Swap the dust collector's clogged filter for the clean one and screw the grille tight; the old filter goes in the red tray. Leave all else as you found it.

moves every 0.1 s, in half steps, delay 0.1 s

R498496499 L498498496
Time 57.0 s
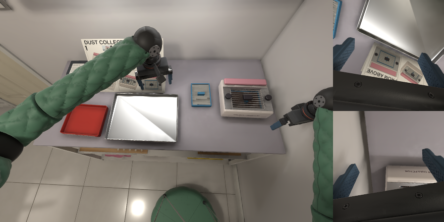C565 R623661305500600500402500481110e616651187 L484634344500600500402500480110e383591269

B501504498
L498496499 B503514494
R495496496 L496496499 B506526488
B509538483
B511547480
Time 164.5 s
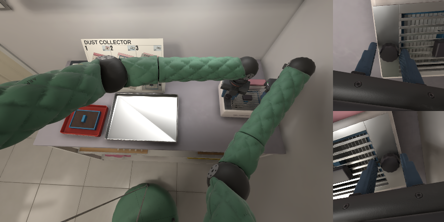C565 R621672345501600500600499506040e541623245 L572672349500600500599500483040e449593325

R500496497500386500500 L497498500500384500500
R498498499500388500500 L496498499500388500500
R498496499499388502500e561482486 L497496500500388500500
R497496497499388502500 L497496497500388500500e522518474
R500496497502388501500 L497496497500388500500
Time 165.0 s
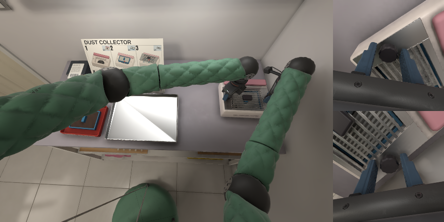C565 R621672345501600499542500591040e553624236 L572672349500600500561500579040e449600319

R498496499502388501500 L497496497500388500500
R498494499500386500500 L498496499500386500500
R498494499500388500500 L498498499500388500500
R498496499499388502500 L497498500501388498500e524516471
R498496499499384502500 L497498497501384498500
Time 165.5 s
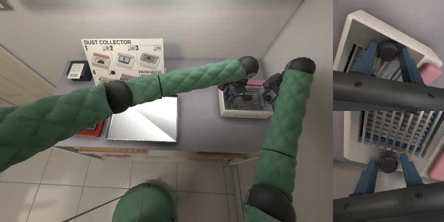C565 R621672345501600500440501580040e565621229 L572672349500600500459500591040e450608312

R498496499502386501500 L496494499500384500500
R497496497502384501500 L497498497500384500500
R497494497500384500500 L498496499500384500500
R497494500500380500500 L497496497500382500500e532512464
R497496500500380500500 L496498499500380500500
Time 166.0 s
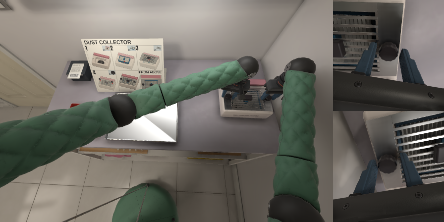C565 R621672345501600500402501481040e577616224 L572672349500600499400500504040e453615302

R497494500500384500500 L498496499500382500500
R497494497499390502460 L497498497500388500460e535506464
R497496497499428502500 L497496497503428500500
R498496499502472501500 L496498499503472500500
hold
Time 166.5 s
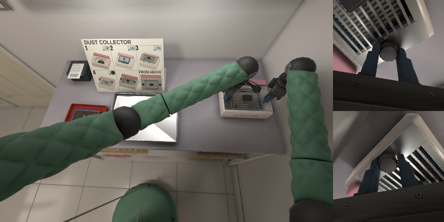C565 R621672345500600500443500418029e584611222 L572672349500600500426500433029e456620294

R496496499500506500500 L498498499500506500500
R496496499500542500500 L498498499500544500500
R494496501500586500500 L498498499500588500500
R494496501500608500500 L498498499500608500500
R494496501501614498500 L496498499500616500500e501462545
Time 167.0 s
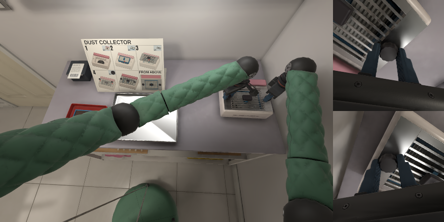C565 R621672345500600500409500458029e580614224 L572672349500600500402500479029e454617299

R494496501501614498500 L496498499500614500500
R494496501501616498500 L496498499500614500500
R494496501501616498500 L496498499501614498500
R494496501503612500500 L496498499501612498500e509460533
R494496501501612498500 L496498499500614500500
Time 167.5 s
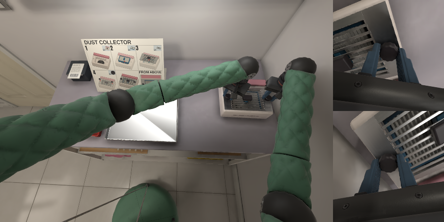C565 R621672345500600500419500558029e569620228 L572672349500600500434500575029e450610310

R494496501500614500500 L496498499500614500500
R494496501502616501500 L496498499500614500500
R494496501500612500500 L494498501502612501500
R494496501502614501500 L494498501500614500500
R494496501502616501500e466492542 L494498501500614500500e515462523
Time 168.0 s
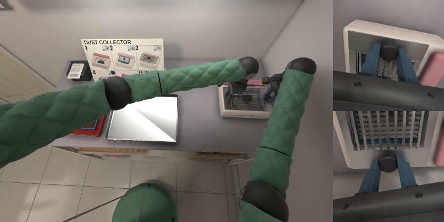C565 R621672345500600500510500599029e557623234 L572672348500600500533500594029e449603317

R494496501500614500500 L494498501501612498500
R494496501501614498500 L494498501503612500500
R494496501501614498500 L496498502503614500500
R494496501502616501500 L496498502502616501500
R496496502500618500500 L496496502500616500500
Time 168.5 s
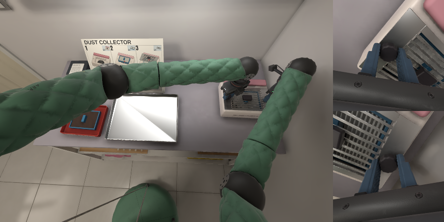C565 R621672345500600500592500540028e545624242 L572672348500600500598500518028e449595323

R494496501500610500500 L496496502500608500500
R494496501501574498500e491478529 L497496500500572500500e520478504
R496496499500532500500 L497496497500530500500
R497496497500510500500 L497496497
hold
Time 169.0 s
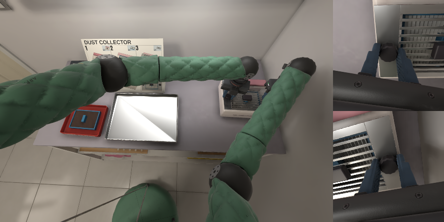C565 R621672345500600500599500490029e540623246 L572672349500600500595500467029e449591326

R496496499500506500500 L497496497501506498500
R496496499500516500500 L497496497501516498500
R496496499500530500500 L497496497500530500500
R496496499500538500500 L497496500500538500500
R496496499500536500500 L497496500500536500500
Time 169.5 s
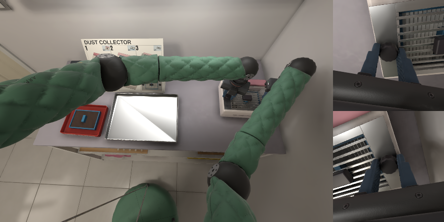C565 R621672345500600500596500473029e538622247 L572672349500600500588500452029e449590326

R494496498500524500500 L498496499500524500500
L497496497
hold
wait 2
R494496498500502500520 L497496497500502500519
hold
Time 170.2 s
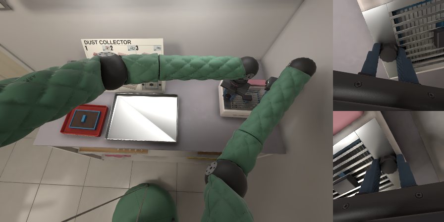C565 R621672345500600500593500463028e537622248 L572672349500600500582500443029e449590327

hold
hold
R498494499
R500482500 L497484500
R498468499 L497468500500498500500
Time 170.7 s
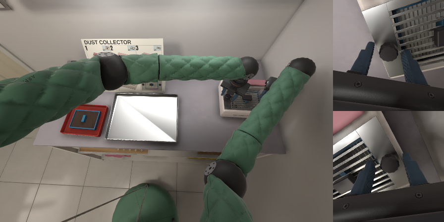C565 R621672345500600500593500463048e536622248 L572672349500600500582500442048e449589327

R497466500 L496464499500492500500
R496472499500498500500 L495470496500486500500
R492468494500476500500 L485468496500474500500
R486462489500450500500 L474462494500460500512
R478454482500434500500 L455454491500444500500e463504513
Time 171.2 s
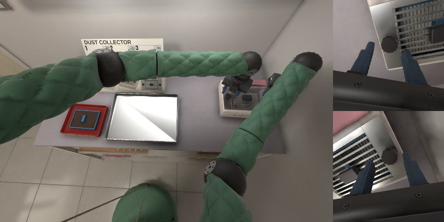C565 R620664344500600500597500475048e537623247 L570664348500600500590500456048e444588330

R474442478500426500512 L443444487498430499500e452506517
R474444475498428499500 L441446487498428499500
R474448478500434500500e534504478 L445450488500434500500
R480462483499452502500 L458462491499450502500
R487474487499466502500 L472472493499466502500
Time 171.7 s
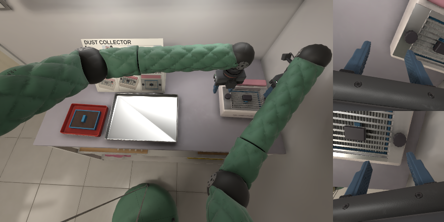C565 R614650339501600501593499537060e541628239 L556651346501600501599499515060e429591334

R494486492499482502500 L485488496499482502500
L494496498500494500500
hold
hold
hold
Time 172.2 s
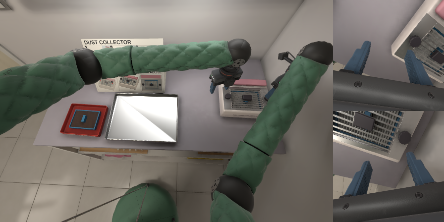C565 R613649338500600500588500547060e542628238 L554649345500600500597500526060e427592334

hold
L498496499
hold
hold
hold
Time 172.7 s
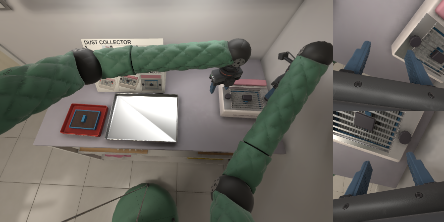C565 R613648338500600500588500547060e542628238 L554649345500600500597500526060e427591334

hold
hold
hold
hold
hold
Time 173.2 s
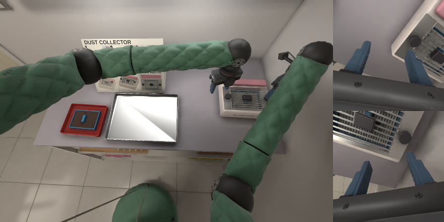C565 R613648338500600500588500547060e542628238 L554649345500600500597500526060e427591334

done
